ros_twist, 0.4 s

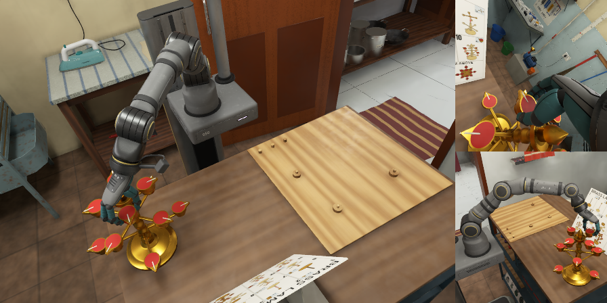R 534 -364 263, 0 0 -100, 33 -94 0, 35, tips 13 15 104, 17 62 106, 3 63 105. Base. Camera 1012 -267 830, -66 24 -71, 44 89 -12

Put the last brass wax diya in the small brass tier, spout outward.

twist: {linear: {x: 0.000, y: 0.000, z: 0.002}, angular: {x: 0.00, y: 0.00, z: 0.00}}
gripper: {position: 0.040}
thumb: {thumb_x: -0.003, thumb_y: -0.041, thumb_z: 0.007}
index: {index_x: 0.000, index_y: 0.030, index_z: 0.006}
middle: {middle_x: -0.001, middle_y: 0.019, middle_z: 0.004}
cmd_vel: {linear: {x: 0.000, y: 0.000}, angular: {z: 0.000}}
